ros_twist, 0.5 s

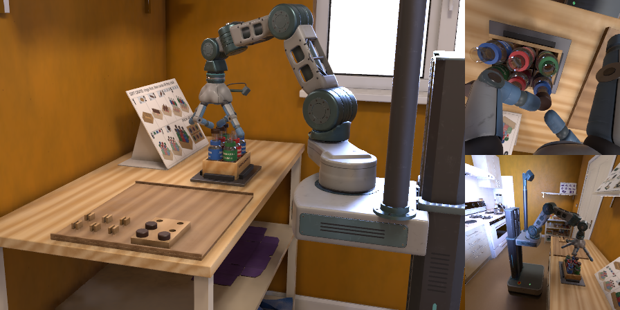R 514 -311 958, 0 0 -100, 52 85 0, 15, tips 0 -17 127, 124 0 139, 0 17 127, -124 0 138. Base. Camera -69 1365 1331, 29 -93 -25, -95 -30 1

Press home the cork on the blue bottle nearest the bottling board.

twist: {linear: {x: -0.001, y: -0.002, z: -0.015}, angular: {x: 0.00, y: 0.00, z: 0.00}}
gripper: {position: 0.013}
thumb: {thumb_x: 0.000, thumb_y: 0.003, thumb_z: 0.003}
index: {index_x: 0.002, index_y: 0.000, index_z: -0.002}
middle: {middle_x: 0.000, middle_y: -0.002, middle_z: 0.004}
ring: {ring_x: -0.002, ring_y: 0.000, ring_z: -0.001}
cmd_vel: {linear: {x: 0.000, y: 0.000}, angular: {z: 0.000}}
